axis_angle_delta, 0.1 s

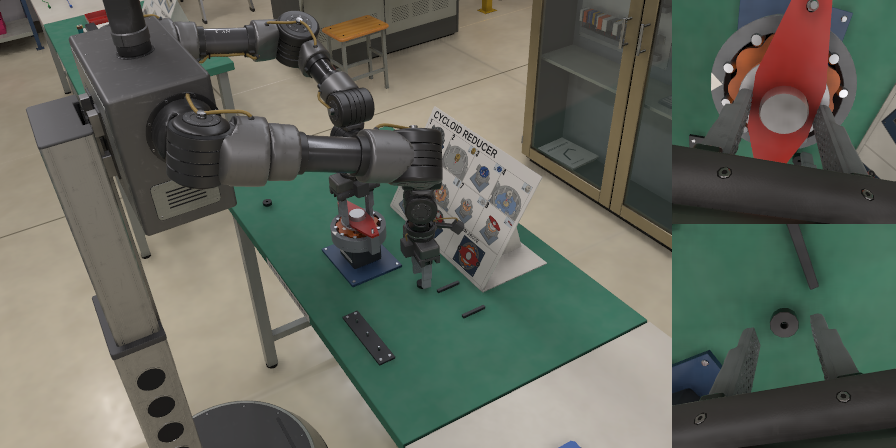R 530 -169 36, 0 0 -100, -17 -98 0, 47. L 458 2 139, 0 0 -100, 100 1 0, 55. Base. Camera -126 -1241 1116, 32 75 -59, 89 -45 -9

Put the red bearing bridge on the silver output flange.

right position: 0.0 0.0 -1.8; rotation: -0.02 -0.99 0.12 0.2
left position: 0.0 0.0 0.0; rotation: -0.88 -0.31 -0.35 0.1; gripper: 4.5
